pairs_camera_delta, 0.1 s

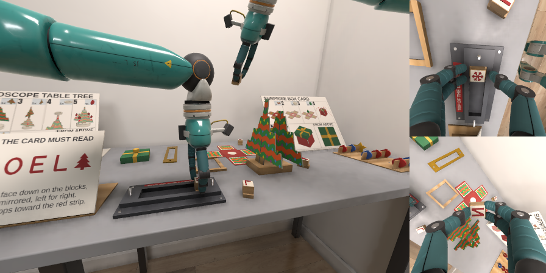R 106 -197 430, -15 66 74, 44 -62 65, 21, tips 0 -19 145, 12 19 146, -12 19 146. L -12 102 327, 2 97 23, 22 22 -95, 39, tips 0 29 146, 12 -28 147, -12 -28 146. Base. Camera 205, 0 -98 -21

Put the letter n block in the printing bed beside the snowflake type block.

R: position x=+0 y=+0 z=+0 grip=-15 thumb thumb_x=+0 thumb_y=+10 thumb_z=-3 index index_x=+0 index_y=-8 index_z=-2 middle middle_x=+0 middle_y=-9 middle_z=-3 | L: position x=-1 y=-13 z=-3 grip=-1 thumb thumb_x=+0 thumb_y=+0 thumb_z=+0 index index_x=+0 index_y=+0 index_z=+0 middle middle_x=+0 middle_y=+1 middle_z=+0 | base forward=+0 left=+0 turn_left=+0.0
